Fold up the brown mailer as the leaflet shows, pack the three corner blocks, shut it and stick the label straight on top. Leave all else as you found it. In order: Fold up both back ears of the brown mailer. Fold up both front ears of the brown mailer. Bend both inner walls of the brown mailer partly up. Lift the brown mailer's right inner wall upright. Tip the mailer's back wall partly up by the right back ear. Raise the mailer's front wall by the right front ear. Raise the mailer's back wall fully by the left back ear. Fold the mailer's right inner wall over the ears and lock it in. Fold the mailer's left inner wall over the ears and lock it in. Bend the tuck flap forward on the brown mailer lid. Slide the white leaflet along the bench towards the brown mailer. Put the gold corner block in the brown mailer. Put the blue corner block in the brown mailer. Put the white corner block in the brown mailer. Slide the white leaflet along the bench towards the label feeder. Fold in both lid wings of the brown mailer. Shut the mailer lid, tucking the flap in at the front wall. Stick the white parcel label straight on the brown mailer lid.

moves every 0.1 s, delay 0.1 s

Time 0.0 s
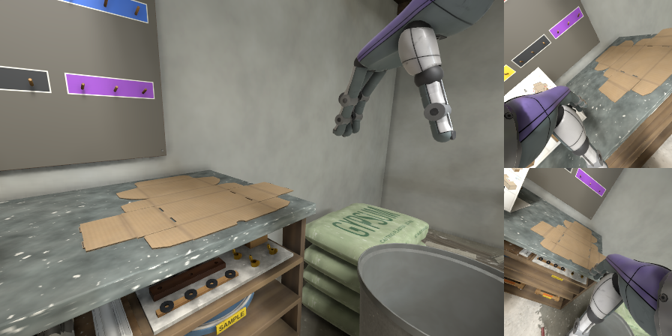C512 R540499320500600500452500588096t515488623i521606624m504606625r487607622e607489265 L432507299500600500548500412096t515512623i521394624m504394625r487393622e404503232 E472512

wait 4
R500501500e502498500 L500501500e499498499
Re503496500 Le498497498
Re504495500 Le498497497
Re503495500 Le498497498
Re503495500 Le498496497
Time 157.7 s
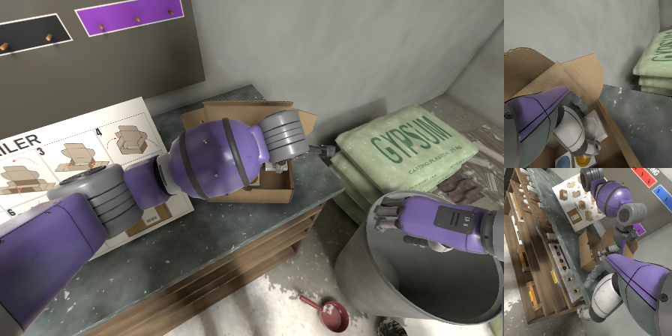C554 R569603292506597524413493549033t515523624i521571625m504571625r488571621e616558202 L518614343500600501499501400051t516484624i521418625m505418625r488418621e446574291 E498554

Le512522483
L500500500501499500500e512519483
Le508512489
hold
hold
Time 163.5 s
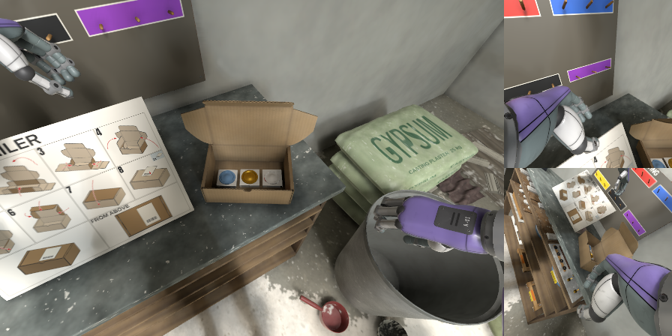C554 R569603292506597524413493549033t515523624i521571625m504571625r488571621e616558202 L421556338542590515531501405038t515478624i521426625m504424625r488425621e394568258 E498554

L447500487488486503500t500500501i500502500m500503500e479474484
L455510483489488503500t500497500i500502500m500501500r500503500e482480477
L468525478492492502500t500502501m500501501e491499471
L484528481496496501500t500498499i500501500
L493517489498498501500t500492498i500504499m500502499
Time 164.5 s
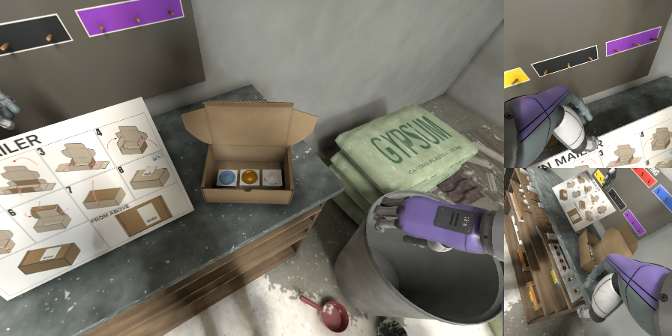C554 R569603292506597524413493549033t515523624i521571625m504571625r488571621e616558202 L398565327536593506550486414031t515476624i521430625m504429625r488429621e386563244 E498554

L504517494t500498500i500502500m500502500r500502500
L504518493t500495500i500503500r500502500
L504518493t501489498i500506499m500503500r500504500
L504518493t500498500i500502500m500504500
L503514494t500495498i500504499m500503499
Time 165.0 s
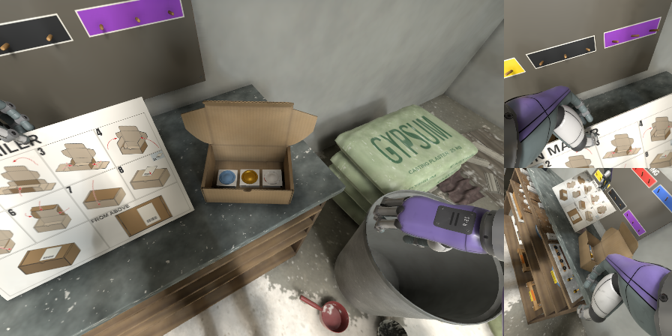C554 R569603292506597524413493549033t515523624i521571625m504571625r488571621e616558202 L400573324536593506550486414019t516468623i521435625m504432625r488433621e388568240 E498554

L502507497t499505501i500499501m500501500
Lt500498500i500501500m500501500
Lt501491498i500504499m500502500
Lt500503501i500499500m500500501r500502500
Lt500497500i500503500m500501500
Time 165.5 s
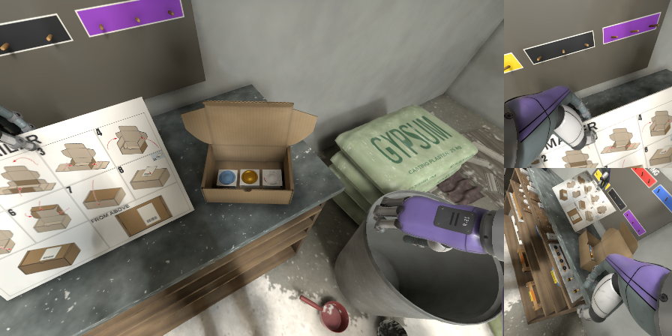C554 R569603292506597524413493549033t515523624i521571625m504571625r488571621e616558202 L400576323536593506550486414012t516464622i521438624m504436625r488434621e390571237 E498554

Lt499506502i500498501m500501500
Lt500498500i500501500
Lt501491497i500504499m500504499r500502500
Lt500501500i500500501m500501500
Lt500495499i500503500m500501500
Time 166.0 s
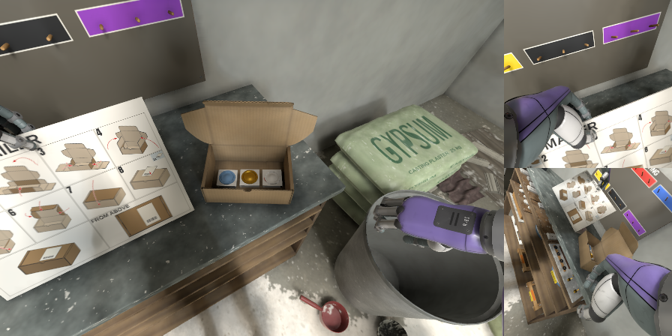C554 R569603292506597524413493549033t515523624i521571625m504571625r488571621e616558202 L400576323536593506550486414008t516462622i521440624m504438625r488437621e390571238 E498554

Lt501490497i500506498m500503499r500501500
Lt501484495i499509497m500504499r500503500
Lt502480492i499511496m500506498r500505500
Lt501487495i499509497
Lt501489496i500510496r500504500
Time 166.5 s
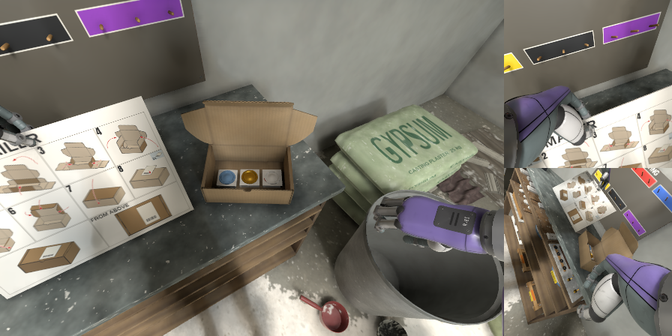C554 R569603292506597524413493549033t515523624i521571625m504571625r488571621e616558202 L400576323536593506550486414000t516455621i520442624m504442623r488441621e390571238 E498554

Lt502486494i500514495m500504499
Lt502485493
Lt502483492i499515494m501505498r500502500
Li499515494
L500501500t502482492i499516494
L500503500m500505498r500504498
L493503497
L479503491
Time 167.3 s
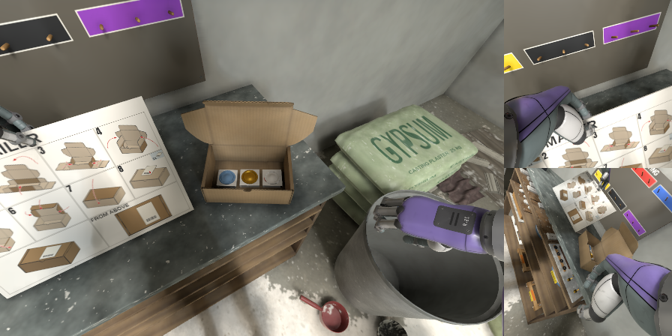C554 R569603292506597524413493549033t515523624i521571625m504571625r488571621e616558202 L400576323536593506550486414000t517456622i521443625m505444623r488445622e390571237 E498554

L468503486
L464503483
L464503483
L464503484t500482491i498516493
L463503484
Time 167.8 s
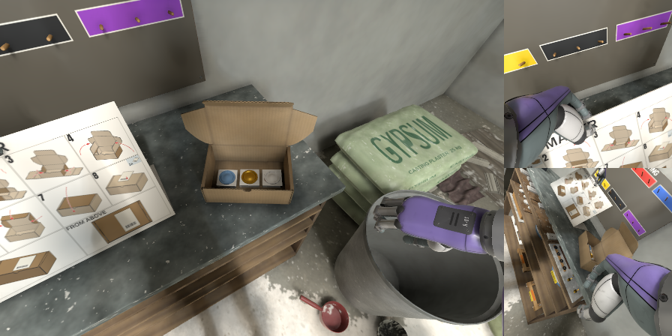C554 R569603292506597524413493549033t515523624i521571625m504571625r488571621e616558202 L386576317536593507550487414000t518456622i522443625m504444623r487446621e389571232 E498554

L464503484
L463503483
L464503483
L464503484t499483492r501501500
L464503484
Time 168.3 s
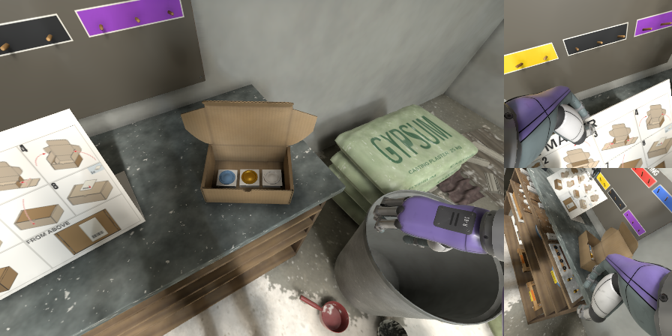C554 R569603292506597524413493549033t515523624i521571625m504571625r488571621e616558202 L368576309536593507549487414000t518455621i519443625m504444623r487447621e388569228 E498554

L463503483
L464503483
L471503487t497488495i501512495m500502499
L484502493t496492497i501510496m500501500r499499500
Lt498496498i501505498
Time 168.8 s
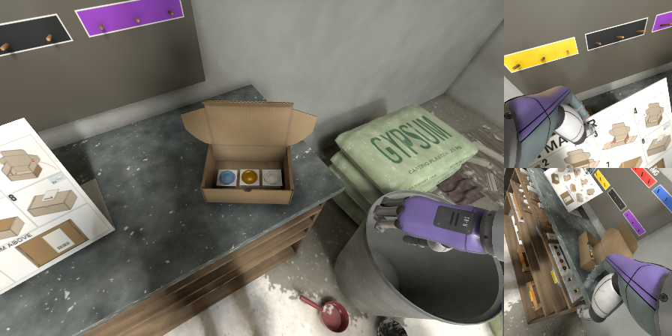C554 R569603292506597524413493549033t515523624i521571625m504571625r488571621e616558202 L351576301536593507550487414000t517455622i519443625m504444623r488447621e385565227 E498554

L498502499t500499500i499500500m500501500r501500500
L499501499t500500499i499500500m500499500r501500500
Lt500501500i499499500m500498500r501499500
Lt499502500i499498500m500497500r500497500
Lt499502500r500497500
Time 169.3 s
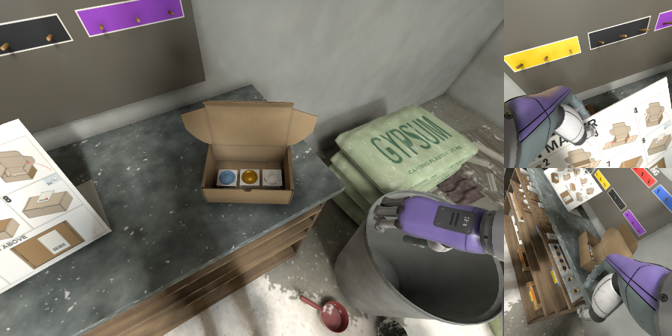C554 R569603292506597524413493549033t515523624i521571625m504571625r488571621e616558202 L350576300536593506550486414001t518457622i519441625m504443624r489446621e385564227 E498554

Lt499502500m500499500
hold
Lt499506501i501498500m500497500r500494500
L500499500t499508502i501497500m500496501r499493500
Lt498509502i502497500m500496501r499493501
Lm500497501
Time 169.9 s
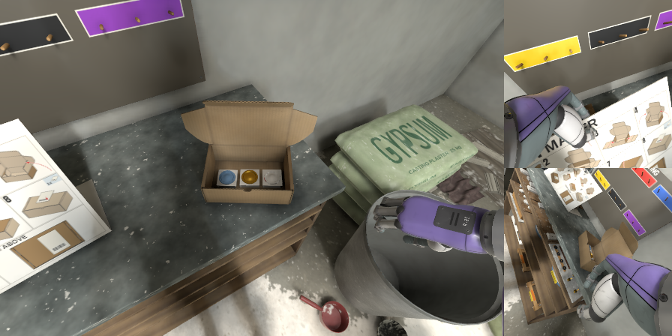C554 R569603292506597524413493549033t515523624i521571625m504571625r488571621e616558202 L350576300536593506550486414010t517463623i519438625m504439624r488439621e385564227 E498554

L498494502t499506501i501497500m500496501r500496500
L496484506t499505500r500497500
L495475509t500506500i500496500m500495500r500496500
L494473511i500496500r500497500
L495478508
